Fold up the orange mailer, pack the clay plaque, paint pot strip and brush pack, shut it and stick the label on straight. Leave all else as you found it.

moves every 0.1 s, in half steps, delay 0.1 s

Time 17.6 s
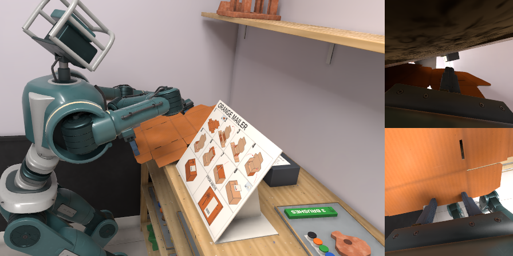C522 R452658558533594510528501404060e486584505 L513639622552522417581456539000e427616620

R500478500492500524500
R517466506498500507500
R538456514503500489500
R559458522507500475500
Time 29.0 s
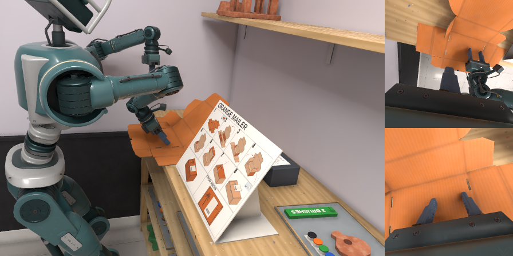C522 R483649570561577517527500404060e484567507 L460594608505599487529486405000e391569636

R542526487498508504500 B486499519
R544526486498508507500 B485499520
R543526486498508507500e514506483 B485499520
R538526487499506506500 B486499519
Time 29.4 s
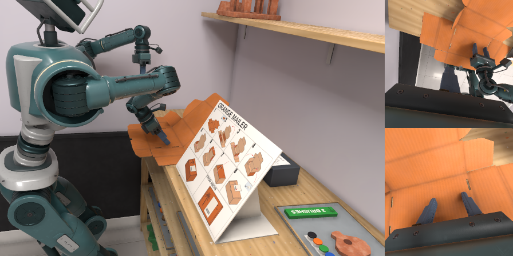C522 R483649570561577517527500404060e482567506 L449594608505599487535486407000e378569633

R533526490499506506500 B488499516
R526526491498504507500 B490499514
R517526493498504507500 B493499510
R509526496 B495499506
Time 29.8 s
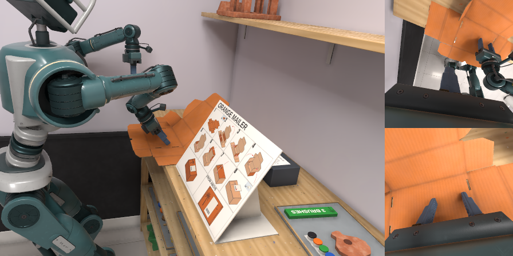C522 R483649570561577517527500404060e479566505 L439594609506599487539486409000e367569629

hold
hold
hold
R502504503496500512500 L499540481503504498500
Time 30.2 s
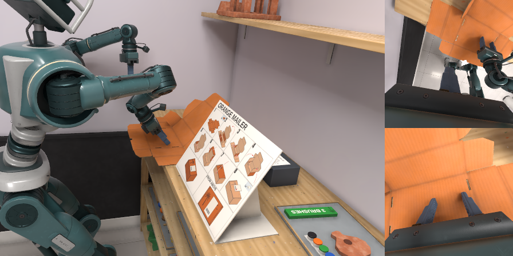C522 R483649570561577517527500404060e479566504 L437594608506599488540486409000e365569628

R502504503493500525500 L497578461508508494500
R501506502492500530500 L493596449511508492500
R499506498492500530500 L492594447510508490500
R499506498490500531500 L492594447509508491500
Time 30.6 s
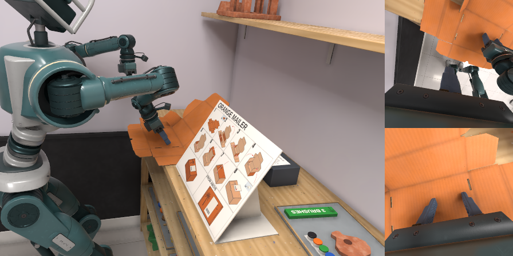C522 R484649570551585515527500404060e481566502 L436607602509599492536490407000e362573628

R497506500490500531500 L491594450509510491500
R497506500492500530500 L493594449510510490500
R497506500492498530500 L494594450511508487500
R497506500492498530500e504514495 L499596457512504482500e497532495
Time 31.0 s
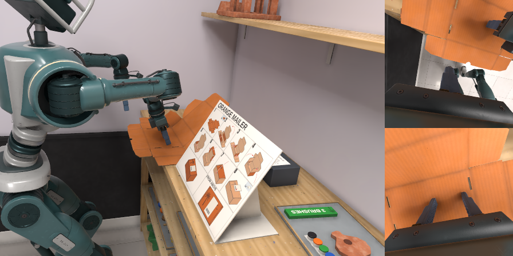C522 R484649570531595509527500404060e484569498 L435627591515599499530494405000e360580627

R500506500492500530500 L505598465513500474500e490538493
R500506500491500529500 L509594471514500468500
R498504501492500527500 L514584475515500465500
R498504501496500518500 L526560489513500464500
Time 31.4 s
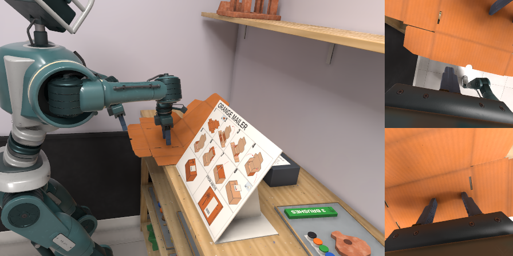C522 R484650570508600502528500404060e484574498 L436650583534593509528499404000e358592625

L536530499510500466500
L525492504507500478500
L510462503503500490500
L506444505
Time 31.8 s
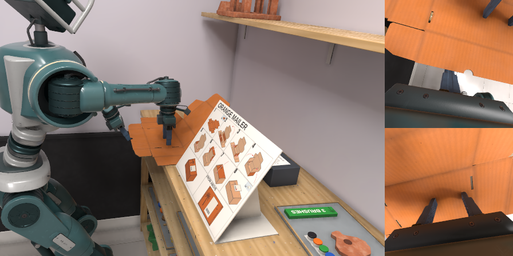C522 R484650570502600501528500404060e484574498 L440655582551585515528500404000e357596623

L512444506500500500500
L521450509498502504500
R498510497 L530454511493504507500
L541460513489506508500
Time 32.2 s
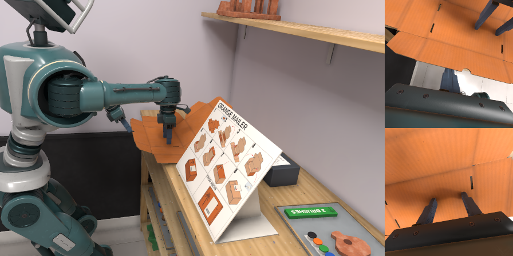C522 R484649570503600501527501404060e484574498 L442645583551585514528499404000e358592625

L545466512484506509500
L546472514478508511500
L548476515476510512500e528478505
L550480516475510510500
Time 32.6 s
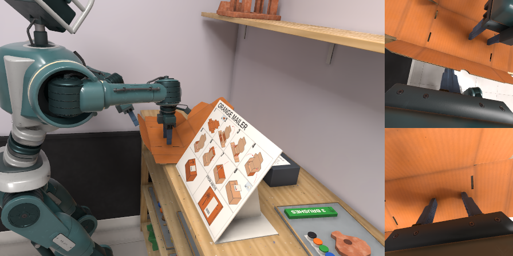C522 R484649570503600501528500404059e484574498 L450638585544590502524490403000e362588626

L549488514479508508500
L533492508486504505500
L510496507494502502500
L478498518492502506500
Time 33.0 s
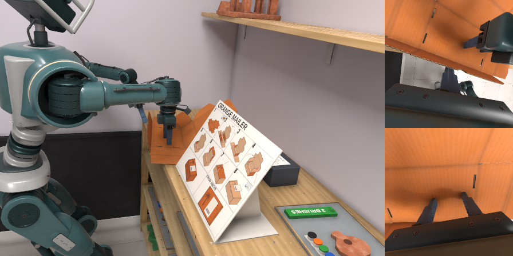C522 R484650570503600501527501404060e484574497 L458636587538591486520478405000e368586626

L454504535485502510500
L442510543478504513500
L443518541473504514500
L449524536472504512500
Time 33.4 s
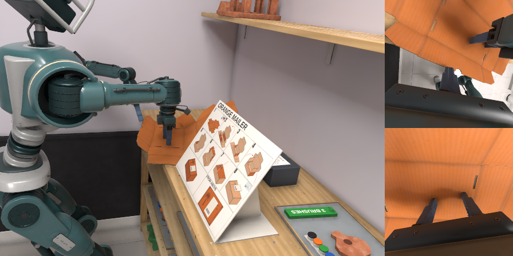C522 R484650570503600501528500404060e484574498 L449637594531592474519467408000e358584627

L454528532472504512500
L456526531471504511500
L458526530471502511500
L458526530471502511500
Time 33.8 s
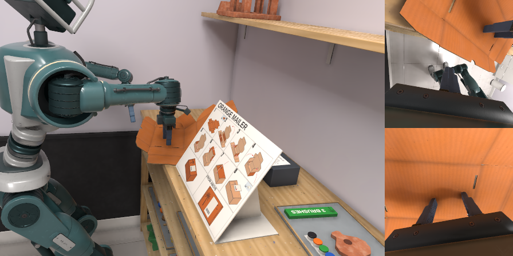C522 R484650570502600501528500404060e484574498 L440642601523586454520450416000e352585626

L461524528471504511500
L474514519
L490506507494500502500
hold
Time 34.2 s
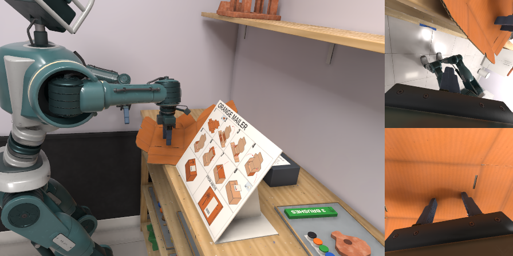C522 R484650570502600501528500404060e484574498 L433646605517579441522438424000e351586626

hold
L500500500501500502500
hold
R500498500 L492500486
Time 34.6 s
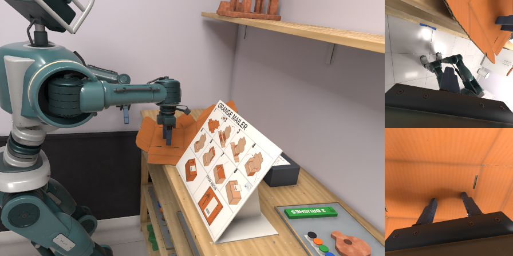C522 R484650570502600501528500404060e484574498 L433646606517579441522438424000e351586626

R500492500 L477500465
R503490500500506500500 L471502449506500498500
R507492500500516500500 L479506446517498493500
R511496502500524503500 L492508451527494490500
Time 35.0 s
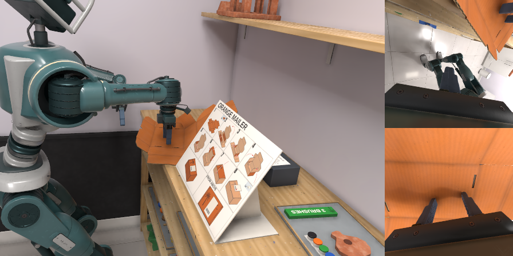C522 R484649570502600501525500403060e484574497 L429646598518581444522441423000e346585625

R513498501500526503500 L505510462534492488500
R513498501500526503500 L512508472534492486500
R513498501498528501500 L514508475534494486500
R508506501498522501500 L514508475535494487500
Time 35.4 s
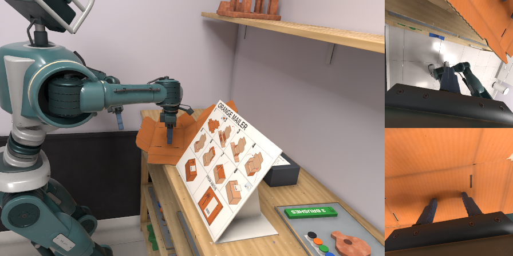C522 R487648570501600500506500400060e484574498 L430648591528589465522459412000e342583625

R503522500 L514508475535492487500
R500526500 L514508475535492487500e525512504
L515506477535492487500e531524502
R500514500500496500500 L517504478535492487500e539534499
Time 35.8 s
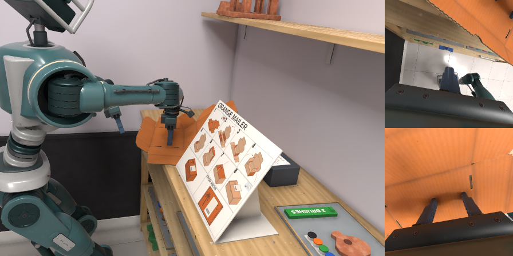C522 R487650570500600500499500400059e484576498 L432650585537592491524481405000e345585625

R497514500500490500500 L515506480535492487500
R494514499500482500500 L513502484528494488500
R493514500498480501500 L507502493514496492500
R491514501498480501500
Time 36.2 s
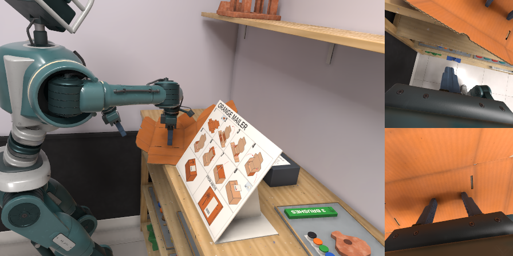C522 R487650570501600500506500400060e484576498 L435651581545589512528499404000e354593624

R488514501498480501500
R486514500498478501500e496500505
R486514500498478501500
R487514502498478501500
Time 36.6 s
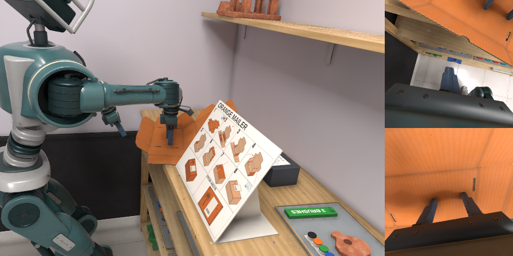C522 R486650571501600500518500402059e483576499 L435651581545588513528500404000e354594624

R484514502498480501500
R487518502498484501500
R490522500
R492524499498496501500
